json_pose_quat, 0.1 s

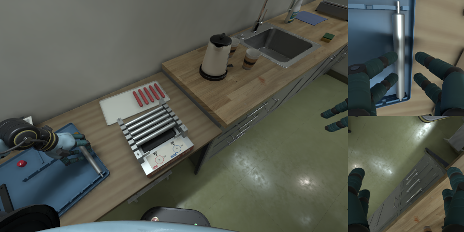R 328 -387 1071, 0 0 -100, 21 98 0, 112, tips 19 -66 131, 19 66 131, -19 66 131, -19 -66 131. L 328 375 798, 21 -17 -96, 74 -61 27, 23, tips 18 20 131, 19 -19 131, -19 -20 131, -19 20 131. Base. Camera 124 6 1347, 59 5 -81, 8 -100 0
{"right": {"position": [0.328, -0.387, 1.071], "rotation": [0.001, 0.105, 0.994, -0.001], "gripper": 0.112, "thumb": [0.019, -0.066, 0.131], "index": [0.019, 0.066, 0.131], "middle": [-0.019, 0.066, 0.131], "ring": [-0.019, -0.066, 0.131]}, "left": {"position": [0.328, 0.375, 0.798], "rotation": [0.124, 0.896, 0.422, 0.060], "gripper": 0.023, "thumb": [0.018, 0.020, 0.131], "index": [0.019, -0.019, 0.131], "middle": [-0.019, -0.020, 0.131], "ring": [-0.019, 0.020, 0.131]}, "base": [0.000, 0.000, 0.000]}

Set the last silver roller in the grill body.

{"right": {"position": [0.327, -0.387, 1.071]}, "left": {"position": [0.324, 0.371, 0.793], "gripper": 0.025, "thumb": [0.018, 0.021, 0.131], "index": [0.019, -0.021, 0.132], "middle": [-0.019, -0.021, 0.132], "ring": [-0.019, 0.021, 0.131]}}
